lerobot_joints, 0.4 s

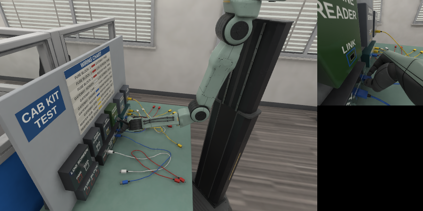R joints 32 5 74 -52 -64 131, 442 -407 53, 40 -42 -82, -68 -73 4, 3, tips 20 41 149, 21 71 151, 8 54 75, -14 52 67. Torso joints 832. Base. Camera 742 466 816, -47 -70 -53, -84 54 4
{"j1.pos": 31.6, "j2.pos": 5.3, "j3.pos": 74.0, "j4.pos": -51.7, "j5.pos": -64.3, "j6.pos": 130.5, "grip.pos": 3, "thumb_x.pos": 19.9, "thumb_y.pos": 40.5, "thumb_z.pos": 148.6, "index_x.pos": 21.4, "index_y.pos": 70.8, "index_z.pos": 151.0, "middle_x.pos": 8.0, "middle_y.pos": 54.3, "middle_z.pos": 75.4, "ring_x.pos": -13.5, "ring_y.pos": 51.8, "ring_z.pos": 67.3, "t1.pos": 831.9, "forward.pos": 0.0, "left.pos": 0.0, "turn_left.pos": 0.0}

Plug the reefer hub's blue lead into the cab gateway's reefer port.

{"j1.pos": 31.6, "j2.pos": 5.2, "j3.pos": 74.1, "j4.pos": -51.6, "j5.pos": -64.2, "j6.pos": 130.5, "grip.pos": 10, "thumb_x.pos": 20.0, "thumb_y.pos": 33.3, "thumb_z.pos": 148.6, "index_x.pos": 20.4, "index_y.pos": 79.3, "index_z.pos": 150.1, "middle_x.pos": 8.0, "middle_y.pos": 52.3, "middle_z.pos": 78.4, "ring_x.pos": -13.5, "ring_y.pos": 50.8, "ring_z.pos": 70.3, "t1.pos": 831.9, "forward.pos": 0.0, "left.pos": 0.0, "turn_left.pos": 0.0}
